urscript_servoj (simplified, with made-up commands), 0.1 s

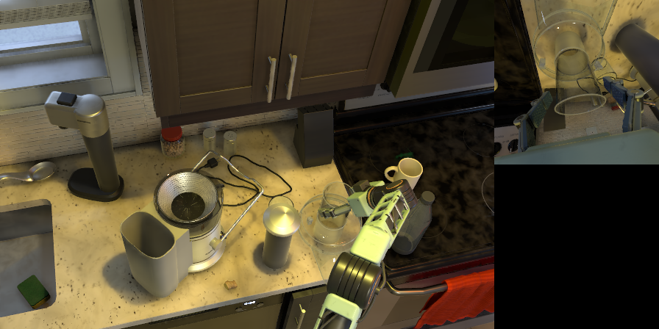R joints 40 45 -9 71 47 59 -89, 613 -368 178, 54 22 -81, -36 93 1, 116. Torso joints 429. Base. Camera -149 211 1553, 56 -21 -80, -29 -96 5
servoj([0.6973, 0.7797, -0.1495, 1.2310, 0.8144, 1.0304, -1.5545])
rq_move(40)
set_torso([0.429])
set_base([0.000, 0.000, 0.0000])

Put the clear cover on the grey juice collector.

servoj([0.6958, 0.7918, -0.1398, 1.2402, 0.8263, 1.0014, -1.5667])
set_base([0.000, 0.000, -0.0001])
